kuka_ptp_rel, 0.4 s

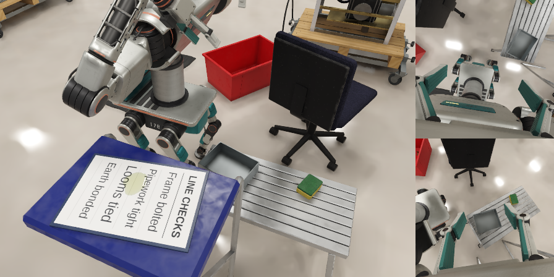R joints 123 87 -28 132 -84 120 130, 375 -322 1087, 39 47 -79, 91 -35 24, 84. L joints 155 4 -70 88 -108 143 -138, 418 -23 1113, 0 0 -100, 0 -100 0, 144. Torso joints 108. Camera 756 -1162 1556, -29 66 -69, 92 40 0

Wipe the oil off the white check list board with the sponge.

R: PTP_REL {A1 -2.85, A2 -15.18, A3 -13.33, A4 -4.54, A5 -15.46, A6 4.51, A7 -7.41}
